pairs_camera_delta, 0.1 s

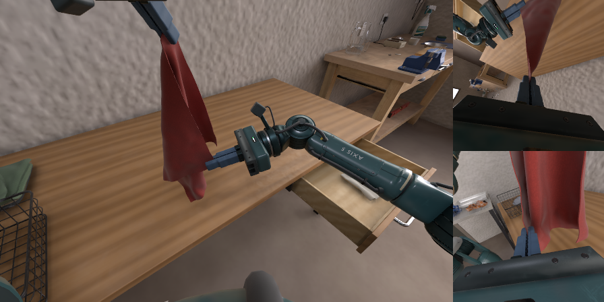R -35 27 448, -94 33 3, -20 -64 75, 2. L -90 -183 307, 26 23 94, -92 -24 32, 2. Base. Head 9 40. Camera 1306, 0 -76 -65

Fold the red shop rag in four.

R: position x=+0 y=+3 z=-9 rotation rx=-0.8 ry=+3.5 rz=-0.1 grip=-2 | L: position x=-8 y=-3 z=+5 rotation rx=-2.7 ry=-1.8 rz=-1.5 grip=-2 | base forward=+0 left=+0 turn_left=+0.0 | head pan=-0.1 tilt=+0.0
